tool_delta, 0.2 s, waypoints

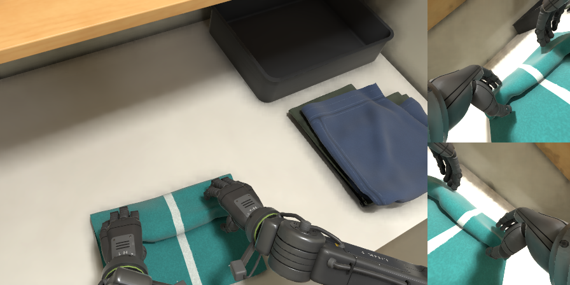R 95 694 291, -23 95 22, -46 -30 84, 49, tips 13 9 105, 18 70 106, 4 70 105, -10 70 102, -23 72 92. L -50 695 234, 2 95 32, 24 31 -92, 49, tips 13 -8 104, 18 -70 106, 4 -70 105, -10 -70 102, -23 -72 92. Base. Camera 737, 11 84 53, 99 -13 0

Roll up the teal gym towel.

R501513482517500499499t500500500i500500500m500500500r500500501l500500500 L500488481484500500499t500500500i500500500r500500500l500500500 B500500500
